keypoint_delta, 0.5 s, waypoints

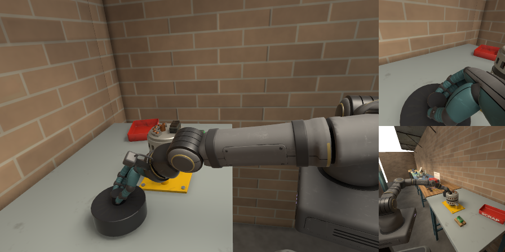R -181 314 375, -63 73 -24, -36 0 93, 24, tips 12 19 104, 18 55 105, 4 56 105. Camera 390, -3 39 92, 100 7 0

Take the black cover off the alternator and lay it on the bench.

R500514501496500513506500485t507542478i499472487m500486495
